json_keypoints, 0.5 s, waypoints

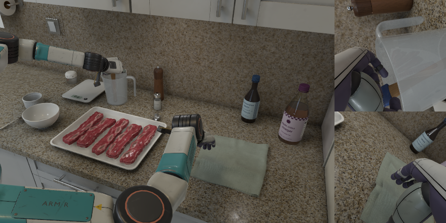R 631 26 79, 3 2 -100, 77 64 3, 93, tips 15 -10 122, 21 103 119, 4 105 123, -13 105 119, -28 101 98. L 494 655 138, 0 82 -58, -100 3 4, 20, tips 17 -20 106, 17 -75 106, 7 -35 84, -9 -30 74, -18 -31 65. Camera 281 -597 698, 31 79 -53, 93 -37 0
{"right": {"points": [628.1, 23.5, 199.4, 587.9, -10.4, 77.6, 674.8, 61.8, 81.3], "thumb": [14.8, -9.7, 122.0], "index": [21.3, 103.4, 119.1], "middle": [3.9, 105.1, 122.9], "ring": [-12.5, 105.4, 119.5], "little": [-28.4, 101.5, 98.4]}, "left": {"points": [494.1, 557.2, 206.7, 473.7, 655.8, 138.4, 513.8, 654.7, 136.6], "thumb": [16.6, -20.1, 105.7], "index": [16.8, -75.1, 105.6], "middle": [6.7, -35.4, 84.2], "ring": [-8.6, -30.2, 74.3], "little": [-17.8, -31.0, 65.0]}}

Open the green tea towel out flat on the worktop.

{"right": {"points": [627.7, 24.0, 199.4, 587.5, -10.0, 77.6, 674.4, 62.3, 81.3]}, "left": {"points": [493.1, 548.9, 216.6, 471.8, 647.5, 148.3, 513.5, 646.4, 146.4], "thumb": [16.1, -19.1, 105.9], "index": [16.6, -76.1, 105.5], "middle": [5.7, -36.4, 86.2], "ring": [-9.1, -30.9, 77.3], "little": [-18.1, -32.6, 70.2]}}
